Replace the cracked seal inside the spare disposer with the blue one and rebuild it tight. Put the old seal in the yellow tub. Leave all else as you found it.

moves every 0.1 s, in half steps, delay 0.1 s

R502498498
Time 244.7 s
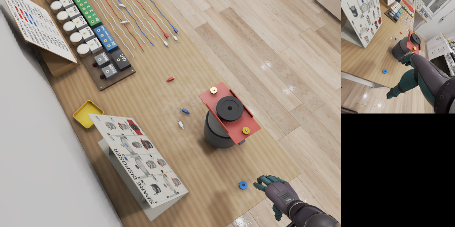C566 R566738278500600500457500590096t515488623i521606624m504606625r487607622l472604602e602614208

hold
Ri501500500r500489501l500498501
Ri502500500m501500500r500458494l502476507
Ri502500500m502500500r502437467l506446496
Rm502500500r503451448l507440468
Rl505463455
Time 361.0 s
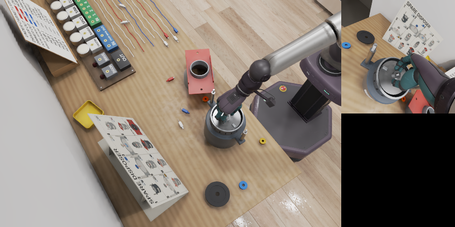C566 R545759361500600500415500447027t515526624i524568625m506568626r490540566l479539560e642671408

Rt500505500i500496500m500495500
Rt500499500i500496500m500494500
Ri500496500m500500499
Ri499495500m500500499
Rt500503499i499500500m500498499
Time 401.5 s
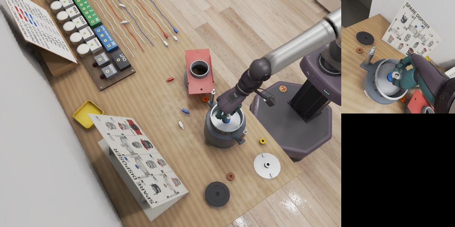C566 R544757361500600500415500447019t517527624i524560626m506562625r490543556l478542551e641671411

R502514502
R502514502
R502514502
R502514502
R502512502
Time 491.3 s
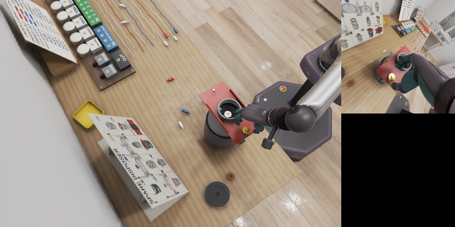C566 R557736342500600500424500565050t512514624i524579626m507580625r490541560l478540554e644679388

R448492608500460500500r500500504l501500504
R443500617500454500500r500500502
R443502617500452500500l500500501
R446502612500450500500r500500501
R448502608498450502500
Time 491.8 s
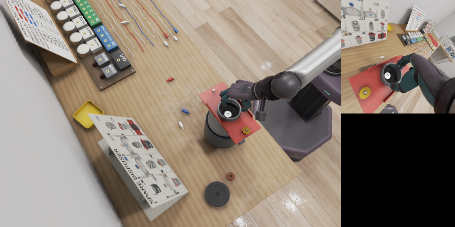C566 R546734363501600500409500542052t514513625i524580625m507581625r490540565l479539559e645671404

R451504606498450502500
R453506602500450502500
R453512600500452502500
R453520596500450502500
R456532592500450502500
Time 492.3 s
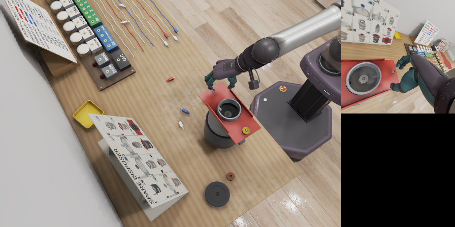C566 R536735383501600500400501508052t514513625i524580625m507581625r490540566l478539559e645668416

R458544589500450502500
R461560581500450500500
R465574575500450500500
R468586569500450500500
R470596566498450502500
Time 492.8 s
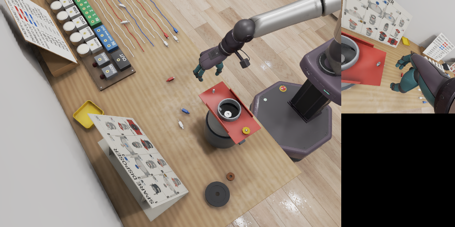C566 R527745401501600500404501472052t514513625i524580625m507581625r490540566l478539559e636670427

R472602562498452502500
R473602558498454502500
R480598546500460502500
R490590527500466500500
R506582499500474502500
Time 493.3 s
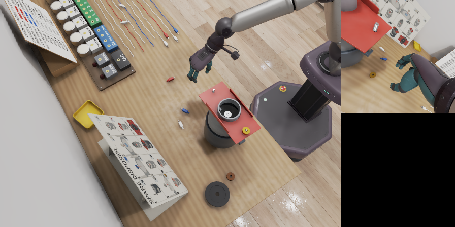C566 R521766413501600500418501442052t514513625i524580625m507581625r490540566l478539559e621679442

R523580468500480500500
R537582447500486500500
R542582435
R539578441
R530568454
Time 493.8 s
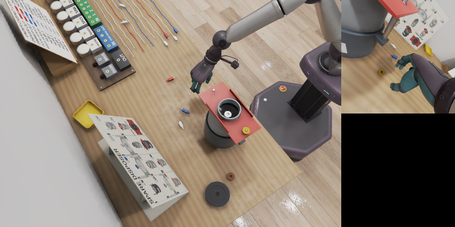C566 R525784407501600500427501431052t514513625i524580625m507581625r490540566l478539559e615685447

R518552474
R509530489
hold
hold
hold
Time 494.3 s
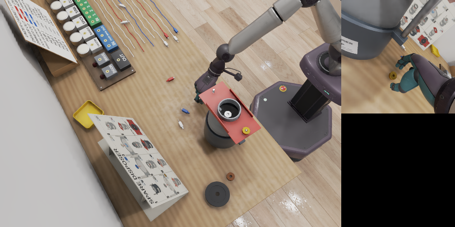C566 R528794401501600500427501431052t514513625i524580625m507581625r490540566l478539559e611687446

hold
hold
hold
R504498498
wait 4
R500510500t501505500i500495500m500495500
R500522500
